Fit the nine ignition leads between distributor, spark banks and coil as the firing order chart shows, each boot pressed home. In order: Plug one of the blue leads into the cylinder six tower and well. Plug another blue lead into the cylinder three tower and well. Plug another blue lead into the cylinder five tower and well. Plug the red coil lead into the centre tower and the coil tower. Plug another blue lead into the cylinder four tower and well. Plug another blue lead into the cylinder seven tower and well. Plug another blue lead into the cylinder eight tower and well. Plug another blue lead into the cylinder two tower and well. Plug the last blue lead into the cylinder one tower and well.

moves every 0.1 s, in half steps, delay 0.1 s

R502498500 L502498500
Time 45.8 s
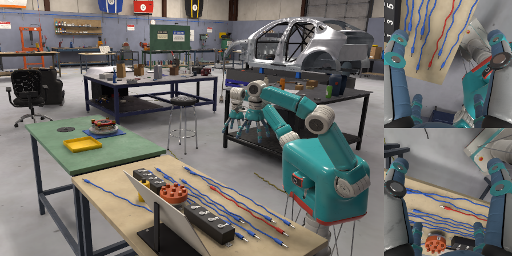C516 R565631703500600500521500402126t500427623i572500623m500572623r428500623e612599755 L571608606499600500479500598126t500573623i573500623m500427623r427500623e630578570

R502494500 L502494500
R502484500e492500504 L502484500e492496488
R504472502e490492506 L504472500e485486482
R502464502e492480506 L502462500500500502500e487476482
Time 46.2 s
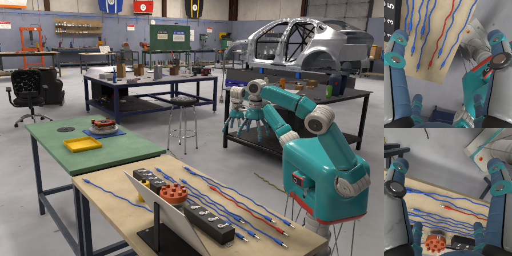C516 R565628703500600500521500402126t500427623i572500623m500572623r428500623e610599755 L572605606499600500479500598126t500573623i573500623m500427623r427500623e628577568

R504454500500500502500e492472502 L504454502e488472490
R502446500e490468500 L504446500e486472496
R502448500e492466498 L502448500e488472500
R500454500e494466498 L500454500e492470500
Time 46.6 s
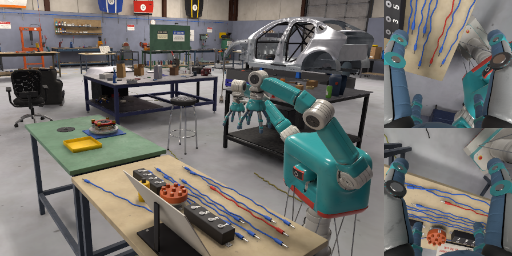C516 R565618703499600500521500402126t500427623i572500623m500572623r428500623e609592755 L572594606499600500479500598126t500573623i573500623m500427623r427500623e626571567

R502458500e496466500 L502458502e494468500
R502456502e496466500 L502458502e494468500
R502458502e496464500 L502458500e494468498
R500458500e496464500 L500458500e494466500
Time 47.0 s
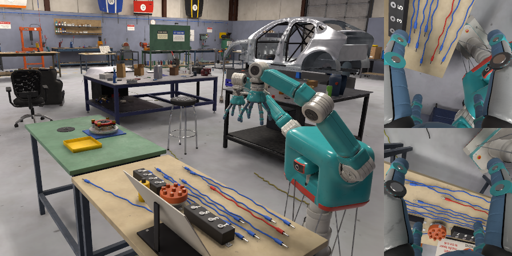C516 R565609703499600500521500402126t500427623i572500623m500572623r428500623e608584755 L572585606499600500480500598126t500573623i573500623m500427623r427500623e625564567

R500456500e496464498 L500456500e496466502
R502458500e496464500 L502458500e496466500
R502460500e496466500 L502460500e496466496
R502458500e496464500 L502458500e496466498
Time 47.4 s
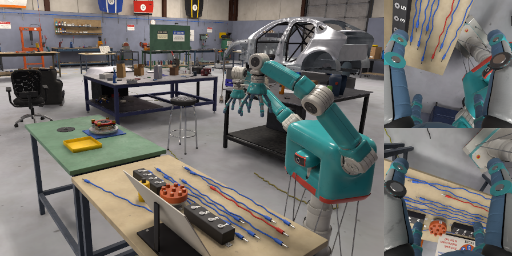C516 R565601703499600499521500402126t500427623i572500623m500572623r428500623e607579755 L572578606499600500480500598126t500573623i573500623m500427623r427500623e624558567

R502458500e496464500 L500456500e496466500
R502456500e494464498 L500454500e494466502
R502456500e494466500 L502458500e494466498
R500458500e494468500 L502460500e496466498
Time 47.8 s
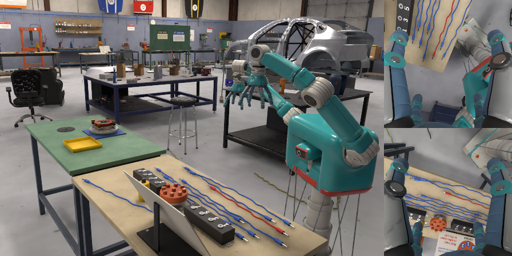C516 R565593703499600499521500402126t500427623i572500623m500572623r428500623e606571755 L572569606499600500480500598126t500573623i573500623m500427623r427500623e623551567

R500460500e494468500 L502460500e496466500
R502460502e492470500 L500460500e494468500
R502462502e492472500 L500462500e492470496
R502468500e492472502 L500468500e492470490
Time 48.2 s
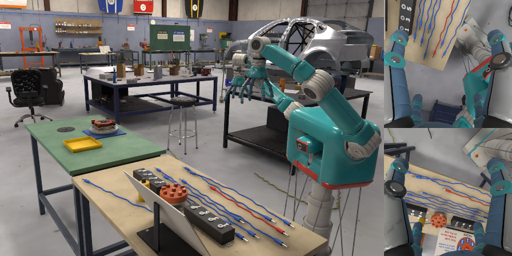C516 R565584703499600499521500402126t500427623i572500623m500572623r428500623e605564755 L571561606499600500480500598126t500573623i573500623m500427623r427500623e622544567

R502480498e492484502 L502480500e494476490
Re492498500 Le498488494
R500496502
hold
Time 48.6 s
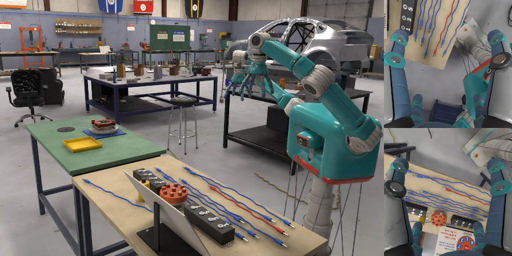C516 R565582703499600499521500402126t500427623i572500623m500572623r428500623e604561755 L571558606499600500480500598126t500573623i573500623m500427623r427500623e621539565

R502496500
hold
Rt500505500i495500500m500495500r505500500 Lt500495500i495500500m500505500r505500500
R500500500t500512500i488500500m500488500r512500500 L502500500t500488500i488500500m500512500r512500500
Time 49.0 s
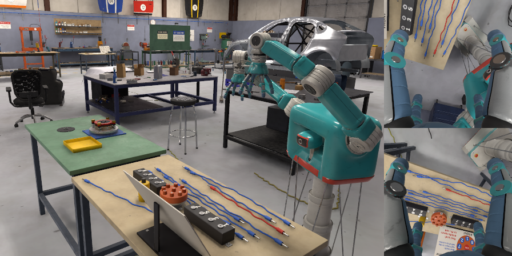C516 R565581703499600499521500402126t500428623i572500623m500572623r428500623e603561755 L571558606499600500480500598126t500573623i573500623m500427623r427500623e621539565

R500504500 L502502498t500488500i488500500m500512500r512500500
Rt500510499i490500499m500490499r510500499 L502502496t500490500i489500500m500511500r511500500
Rt500507499i490500499m500490499r510500499 Lt500493500i489500500m500511500r511500500
Rt500506500i489500500m500489500r511500500 Lt500495500i489500500m500511500r511500500
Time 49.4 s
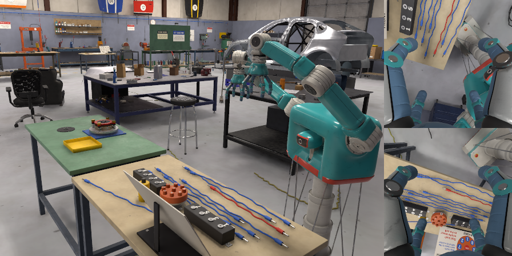C516 R565582703499600499521500402102t500442623i557500623m500557623r443500623e603561756 L571559605499600500480500598102t500558624i557500624m500443624r443500624e621539564

Rt500505500i488500500m500488500r512500500 Lt500495500i489500500m500511500r511500500
Rt500505500i487500500m500487500r513500500 Lt500495500i489500500m500511500r511500500
Rt500507500i488500500m500488500r512500500 Lt500493500i489500500m500511500r511500500
R502494500t500508500i488500500m500488500r512500500 L502494502t500492500i488500500m500512500r512500500
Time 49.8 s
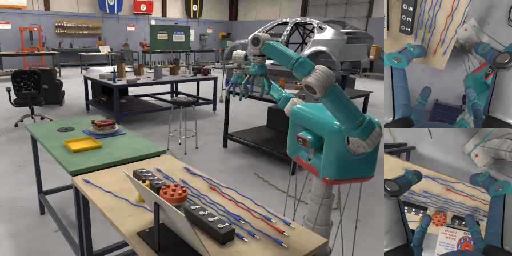C516 R565582703499600499521500402084t500447623i545500623m500545623r455500623e603561756 L571559605499600500480500598086t500553624i546500623m500454623r454500623e621539564

Rt500509500i488500500m500488500r512500500 L504494502t500491500i488500500m500512500r512500500
Rt500509500i490500500m500490500r510500500 Lt500491500i489500500m500511500r511500500
R504496500t500511500i495500500m500495500r505500500 Lt500491500i494500500m500506500r506500500
Rt500512500i496500500m500496500r504500500 Lt500488500i496500500m500504500r504500500
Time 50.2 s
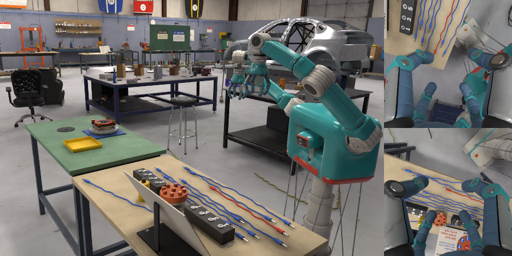C516 R565582703499600499521500402061t500458623i533500623m500533623r467500623e603561755 L572558606499600500480500598062t500542624i534500624m500466624r466500624e621539564

Rt500503500i494500499m500494499r506500499 L502496500t500496499i493500498m500507498r507500498
R502498502t500501500i499500500m500499500r501500500 Lt500498500i498500500m500502500r502500500
Rt500502499i497500499m500497499r503500499 Lt500497499i496500499m500504499r504500499
R502498500t500514497i485500495m500485495r515500495 Lt500487497i486500495m500514495r514500495
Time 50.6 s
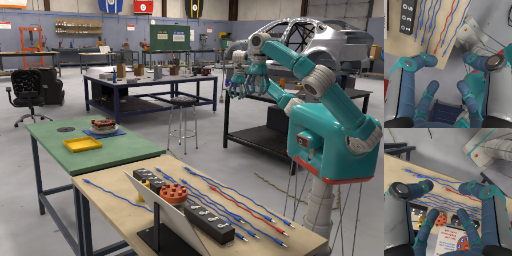C516 R565582703499600499521500402051t500465623i529500623m500529623r471500623e604561756 L572558605499600500480500598051t500535623i529500623m500471623r471500623e621539564

R502500496498496498500t500505500i501500500m500501500r499500500e504494500 Lt500497499i498500499m500502499r502500499
R504504490494492496500t500505499i494500498m500494498r506500498 Lt500491497i489500496m500511496r511500496
R505506482490488494500t500496502i509500503m500509503r491500503 Lt500503502i509500503m500491503r491500503
R507512474486482492500i506500502m500506502r494500502
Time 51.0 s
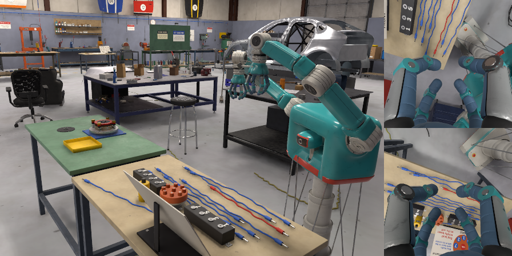C516 R565583701501600496525496403038t500472622i524500621m500524621r476500621e604561756 L572558605499600500480500598034t500527621i521500620m500479620r479500620e621539564

R507514468480476491500 Lt500504502
R511516462474472489500e500504502
R513516454468470489500e502502504
R516514447464470489500e500506504
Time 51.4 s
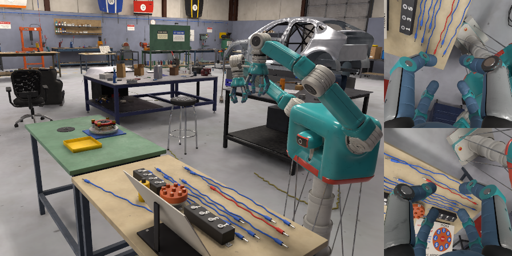C516 R567586693511598481541479411047t500469623i530500623m500530623r470500623e603562756 L572558605499600500480500598046t500530623i530500623m500470623r470500623e621539564

R516512441458468489500e496512504
R514506438452468489500e496512504
R512500436446472492500e498512506
R508494434440476494500e498514506
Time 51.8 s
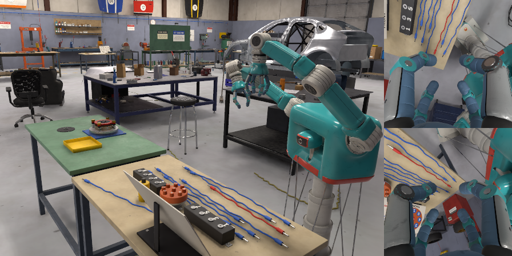C516 R570589678527583451558446439047t500469623i530500623m500530623r470500623e602564756 L572558605499600500480500598047t500530623i530500623m500470623r470500623e621539564

R500488434436484498500e500516508
R490480436432492500500e500516508
R476476443432500504500e498518508
R461474451434512508500e498518508
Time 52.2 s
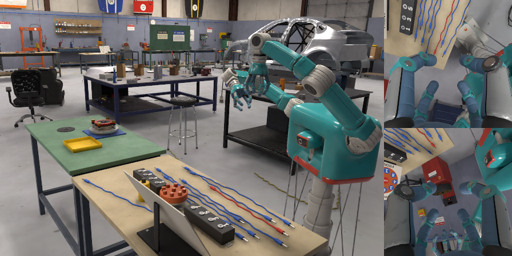C516 R569585665532556423561426472047t500469623i530500623m500530623r470500623e602567757 L572558605499600500480500598047t500530623i530500623m500470623r470500623e621539564

R443478460436524510500e500516508
R423486472442536512500e500518508
R406500489454546511500e498520508
R392520507466556511500e500520510
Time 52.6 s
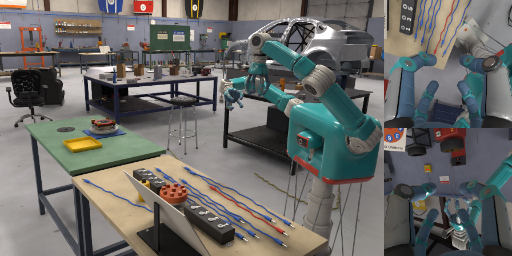C516 R554581657511519402564424492047t500469623i530500623m500530623r470500623e601570759 L572558605499600500480500598047t500530623i530500623m500470623r470500623e621539564

R385546524480564511500e500520508
R389574535498566508500e498520506
R401600537516562508500e492518500
R425626526534552507500e480518491
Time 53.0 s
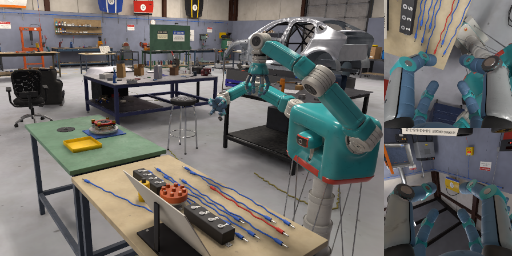C516 R529594663465510407561427470047t500469623i530500623m500530623r470500623e601574760 L572558605499600500480500598047t500530623i530500623m500470623r470500623e621539564

R450646508552536506500e465516477
R474652493564522506500e455514465
R490644490572512508500e453514459
R496622502574506506500e459512461
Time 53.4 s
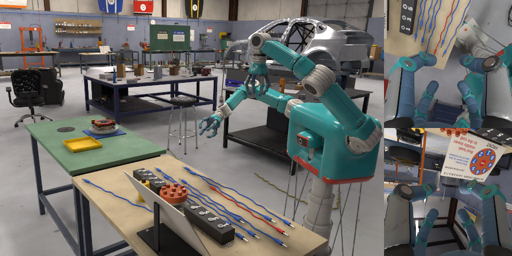C516 R518626664444540428554451431047t500469623i530500623m500530623r470500623e594578756 L572558605499600500480500598047t500530623i530500623m500470623r470500623e621539564

R497596520572506502500e465508463
R495572536568506500500e473506469
R497556544566506496500e477506473 Le504496504
R506548550562504492500e479508475
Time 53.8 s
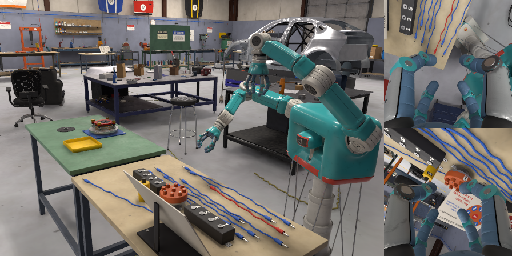C516 R517647670442570459551492414047t500469623i530500623m500530623r470500623e587580748 L572558605499600500480500598047t500530623i530500623m500470623r470500623e621539564

R514540552560502488500e481506477
R522532551558498484500e483506478
R527524547555496480500e483504476
R533520545551494476500e483508476
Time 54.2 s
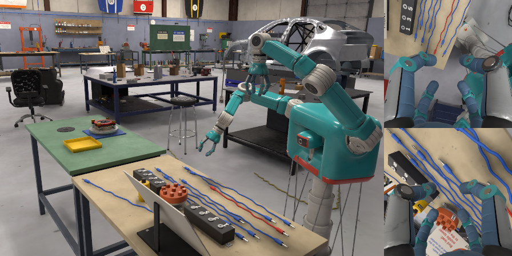C516 R521656682450586494552525418047t500469623i530500623m500530623r470500623e583581744 L572558605499600500480500598047t500530623i530500623m500470623r470500623e622538565

R535512543547492477500e485508478
R537508539545492475500e487508482
R539502535541492475500e487506480
R537498531535490475500e490508484
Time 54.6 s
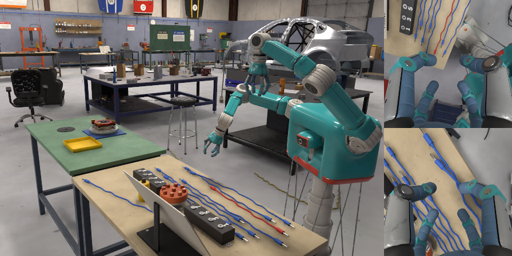C516 R529659691466591522563540433047t500469623i530500623m500530623r470500623e580583739 L572558605499600500480500598047t500530623i530500623m500470623r470500623e622538565

R535492527531490475500e492504486
R533492523527492477500e492504486
R529490521525492479500e492502484
R525490517521494481500e494502488
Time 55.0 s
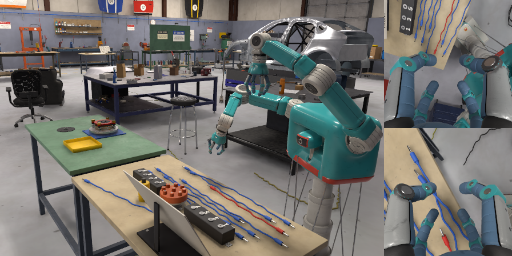C516 R537658698481588543576541449047t500469623i530500623m500530623r470500623e578584736 L572558605499600500480500598047t500530623i530500623m500470623r470500623e622538564

R522490513518494483500e496506494
R518492509512496488500
R514492508508496492500
R508494504506498494500
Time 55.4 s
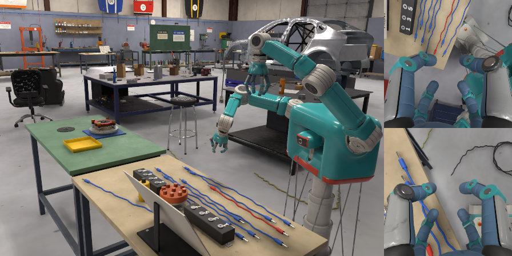C516 R541657700488585551581538456047t500469623i530500623m500530623r470500623e577584735 L572558605499600500480500598047t500530623i530500623m500470623r470500623e622538565

R504496502
hold
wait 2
L502498502
L500500504502502500500
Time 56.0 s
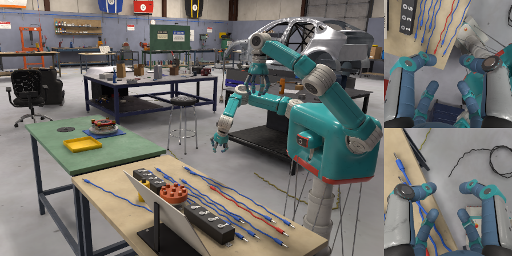C516 R541656701489585552582537456047t500469623i530500623m500530623r470500623e577584734 L572558605499600500480500598047t500530623i530500623m500470623r470500623e622538565

L500502510508504500500
L501506518512506498500
L499508524516508498500e498504492
L497510532522512499500e498502490
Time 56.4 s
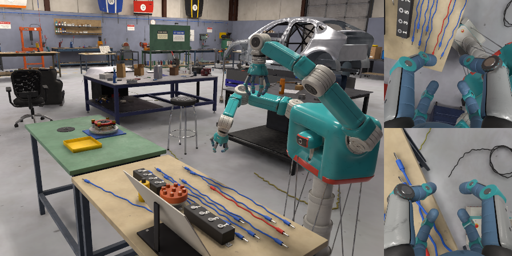C516 R541656701489585552582537456047t500469623i530500623m500530623r470500623e577584734 L571559608500600505482495598047t500530623i530500623m500470623r470500623e621539564

L499510538526512499500e498504484
L501510544532512497500e493508482
L504506550536512497500e493510480
L504504556542512497500e493512478
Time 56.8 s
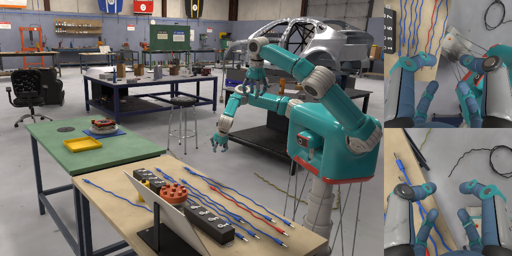C516 R541656701489585552582537456047t500469623i530500623m500530623r470500623e577584734 L571562616502597523491477597047t500530623i530500623m500470623r470500623e620540561

L506500560546512497500e493512474
L506494560550508494500e493512472
L506484560554504492500e493514470
L502478558556500492500e493516470
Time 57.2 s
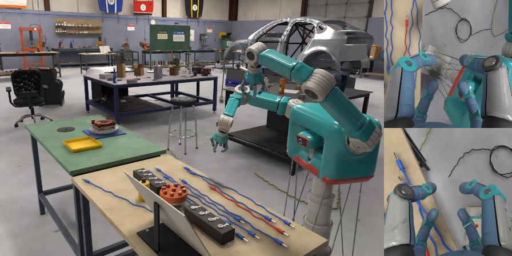C516 R541656701489585552582537456047t500469623i530500623m500530623r470500623e577584734 L572562631509581557497443582047t500530623i530500623m500470623r470500623e618543555

L498470554560494490500e493518466
L491464546562488486500e493520464
L481458537560482484500e493520466
L471456525557474482500e495520464
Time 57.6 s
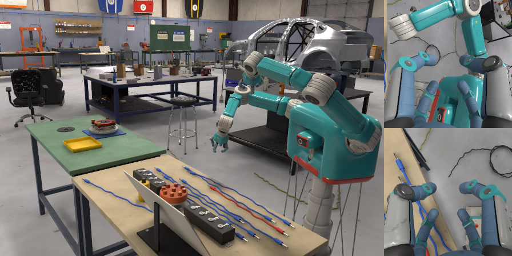C516 R541657701489585552582537456047t500469623i530500623m500530623r470500623e577584734 L571556642511553584489417554047t500530623i530500623m500470623r470500623e617546550

L458462511557466476500e495522462
L444470496553460472500e497524462
L431484480547454469500e497526462
L423504468539448463500e497526462
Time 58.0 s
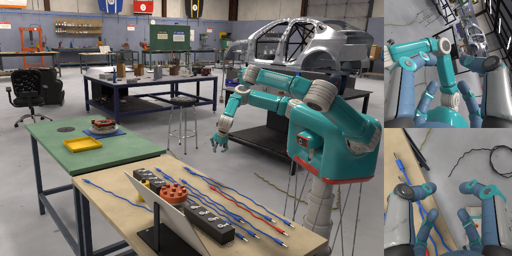C516 R541657701489585552582537456047t500469623i530500623m500530623r470500623e577585734 L561547645494514599466407511047t500530623i530500623m500470623r470500623e617550543

L417526455531444457500e499526462
L418552440523442453500e501526462
L426582430514442450500e503526462
L440608424504444444500
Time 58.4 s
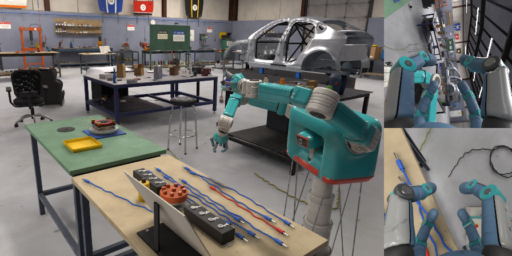C516 R541656701489585552582537456047t500469623i530500623m500530623r470500623e577584734 L542553635456499590443423471047t500530623i530500623m500470623r470500623e616556535

L458632419496446438500e505526466
L477648417488448438500e503530468
L493658414476452439500e501526476
L503656412468456443500e498522486
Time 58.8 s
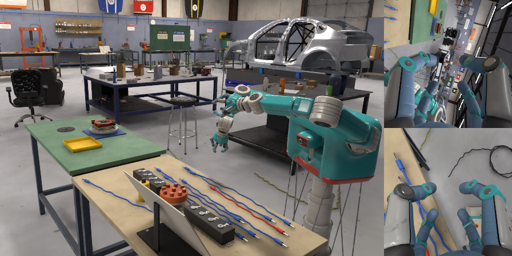C516 R541657701489585552582537456047t500469623i530500623m500530623r470500623e577585734 L531581617429526566432450446047t500530623i530500623m500470623r470500623e617562527

L513652410466458447500e494522492
L521644407464458449500e488526496
L531632407465460451500e486528500
L541620409465464451500e486528502
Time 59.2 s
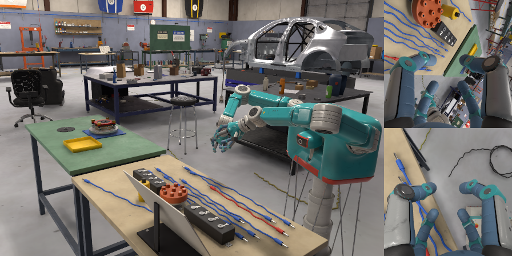C516 R541656701489585552582537456047t500469623i530500623m500530623r470500623e577584734 L534616597432566532434463434047t500530623i530500623m500470623r470500623e616567525

L551606412465466453500e486528502
L558590418465470457500e486530502
L564576424465472459500e488528502
L568562428467474461500e490524502
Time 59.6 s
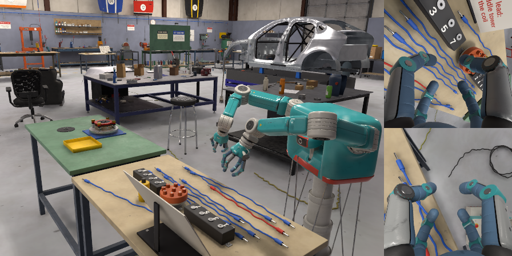C516 R541656701489585552582537456047t500469623i530500623m500530623r470500623e577584734 L544640577455589497440467427047t500530623i530500623m500470623r470500623e613573524

L566548436469478465500e492520502
L564540444471482467500e492522502
L559530452473484469500e492524502
L553520458475486473500e492520504
